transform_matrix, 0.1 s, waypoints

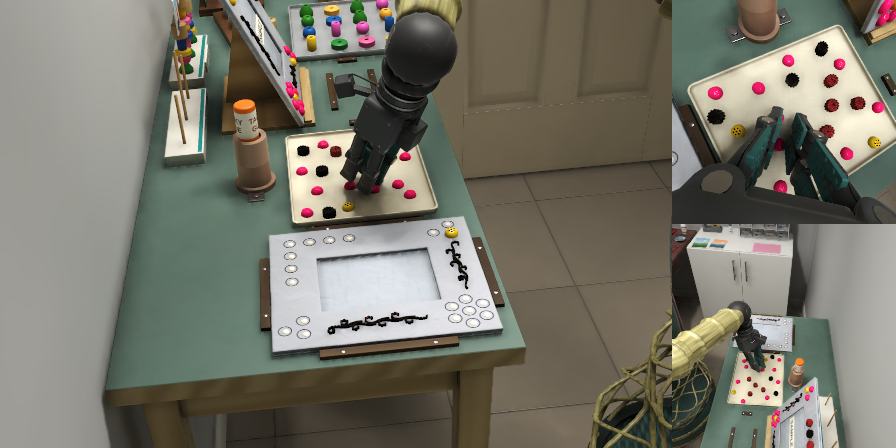R 618 -1 851, 38 -19 -91, -44 -90 0, 15. Camera 409 1018 1510, 20 -79 -58, -98 -20 -6
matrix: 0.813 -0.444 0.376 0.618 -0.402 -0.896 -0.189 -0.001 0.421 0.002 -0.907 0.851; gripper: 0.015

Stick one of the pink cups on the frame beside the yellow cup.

matrix: 0.814 -0.443 0.375 0.618 -0.400 -0.896 -0.192 -0.001 0.421 0.006 -0.907 0.857; gripper: 0.013
